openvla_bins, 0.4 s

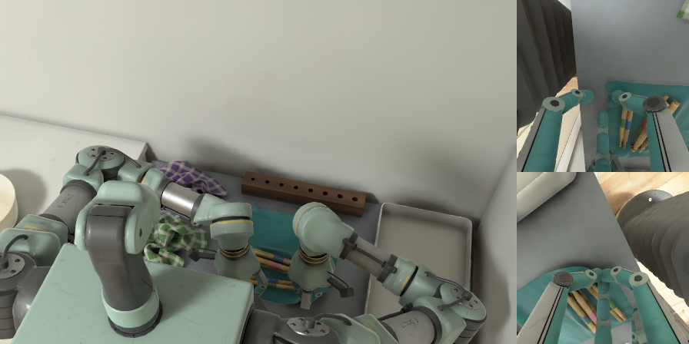R 105 268 1311, -2 70 71, -96 18 -20, 0, tips 0 -7 143, 5 1 141, -5 4 143. L -38 256 1329, 5 69 72, -33 -67 67, 32, tips 0 24 146, 21 -12 146, -21 -12 147. Camera 1205, 0 -65 -76

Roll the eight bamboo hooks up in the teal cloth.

128 128 128 128 128 128 29 128 128 128 128 128 128 128 128 128 130 128 127 134 163 170 62 128 129 128 128 128 128 127 128 128
